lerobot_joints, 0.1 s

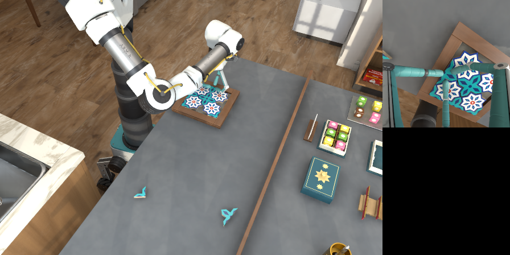R joints 46 23 -67 100 -130 98 -16, 401 14 8, 0 0 -100, -15 -99 0, 21, tips 0 -14 166, 17 8 168, -16 8 168. Torso joints 479. Base. Camera 598 -956 967, -18 60 -78, 96 29 0
{"j1.pos": 45.6, "j2.pos": 22.8, "j3.pos": -67.0, "j4.pos": 100.0, "j5.pos": -129.8, "j6.pos": 98.1, "j7.pos": -15.9, "grip.pos": 12, "thumb_x.pos": 0.0, "thumb_y.pos": -14.0, "thumb_z.pos": 166.2, "index_x.pos": 17.3, "index_y.pos": 8.4, "index_z.pos": 167.5, "middle_x.pos": -16.3, "middle_y.pos": 7.9, "middle_z.pos": 167.7, "t1.pos": 478.7, "forward.pos": 0.0, "left.pos": 0.0, "turn_left.pos": 0.0}

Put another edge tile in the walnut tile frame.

{"j1.pos": 46.4, "j2.pos": 23.0, "j3.pos": -66.5, "j4.pos": 101.6, "j5.pos": -129.2, "j6.pos": 99.3, "j7.pos": -15.0, "grip.pos": 17, "thumb_x.pos": 0.0, "thumb_y.pos": -20.7, "thumb_z.pos": 166.7, "index_x.pos": 21.4, "index_y.pos": 11.5, "index_z.pos": 167.6, "middle_x.pos": -21.0, "middle_y.pos": 11.0, "middle_z.pos": 167.8, "t1.pos": 478.7, "forward.pos": 0.0, "left.pos": -0.1, "turn_left.pos": 0.0}
